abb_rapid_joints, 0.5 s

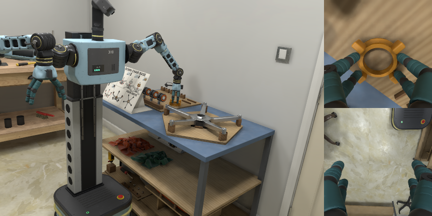R joints 56 104 -41 125 106 -98 -64, 323 -400 1060, 0 0 -100, 0 100 0, 112, tips 19 -66 131, 19 66 131, -19 66 131, -19 -66 131. L joints 51 120 -117 80 -44 40 62, 35 690 808, 0 0 -100, -64 77 0, 62, tips 18 40 131, 19 -38 131, -19 -38 131, -19 38 131. Torso joints 696. Base. Camera 1395 -821 1398, -67 68 -31, 69 72 7
T_ROB_R: MoveAbsJ [56.4,104.3,-41.4,125.5,105.8,-98.1,-64.3], vmax, fine, tool0;
T_ROB_R: g_MoveTo 111.7;
T_ROB_R: Set_thumb [18.6,-65.9,131.2];
T_ROB_R: Set_index [18.6,65.7,131.2];
T_ROB_R: Set_middle [-18.6,65.7,131.2];
T_ROB_R: Set_ring [-18.6,-65.7,131.2];
T_ROB_L: MoveAbsJ [50.7,120.1,-116.5,79.7,-43.8,39.7,61.8], vmax, fine, tool0;
T_ROB_L: g_MoveTo 61.6;
T_ROB_L: Set_thumb [18.1,39.6,130.9];
T_ROB_L: Set_index [18.6,-38.3,131.2];
T_ROB_L: Set_middle [-18.6,-38.2,131.0];
T_ROB_L: Set_ring [-18.6,38.5,131.2];
Set_torso [696.2];
Set_base [0.0,0.0,0.0];

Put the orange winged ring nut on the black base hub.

T_ROB_L: MoveAbsJ [51.0,119.8,-117.1,79.5,-43.6,39.3,61.6], vmax, fine, tool0;
T_ROB_L: g_MoveTo 73.2;
T_ROB_L: Set_thumb [18.3,44.9,130.9];
T_ROB_L: Set_index [18.6,-44.4,131.3];
T_ROB_L: Set_middle [-18.6,-44.3,131.1];
T_ROB_L: Set_ring [-18.6,44.9,131.2];
